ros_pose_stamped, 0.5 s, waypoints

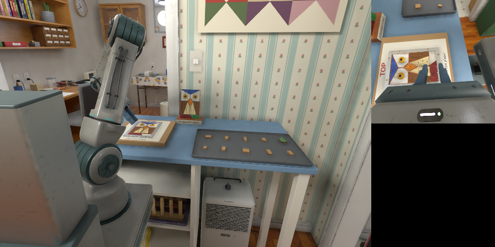R 442 16 96, -6 -61 -79, -100 7 2, 27. Base. Camera -405 -286 421, 93 6 -36, 7 -100 0
pose: {position: {x: 0.4421, y: 0.0158, z: 0.0961}, orientation: {x: 0.647, y: -0.689, z: 0.214, w: 0.245}}
gripper: {position: 0.0274}
base: {forward: 0.0000, left: 0.0000, turn_left: 0.000}

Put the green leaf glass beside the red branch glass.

pose: {position: {x: 0.4421, y: 0.0158, z: 0.1241}, orientation: {x: 0.646, y: -0.691, z: 0.214, w: 0.245}}
base: {forward: 0.0000, left: -0.0001, turn_left: 0.000}
